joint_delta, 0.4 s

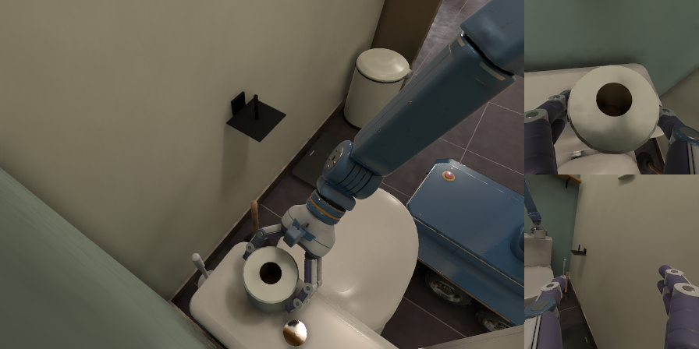R joints 98 41 70 78 -87 -83, 594 -329 901, 52 85 -5, 82 -48 31, 126, tips 0 -75 146, 12 74 147, -12 74 147. L joints 97 56 67 56 29 56, 401 784 743, 6 71 -70, 100 -9 0, 97, tips 0 59 146, 12 -55 147, -12 -55 147. Torso joints 730. Camera 304 903 1287, 39 -41 -82, -74 -67 -2

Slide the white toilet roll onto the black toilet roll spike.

L500500500500500501479t500499500i500505499m500505500
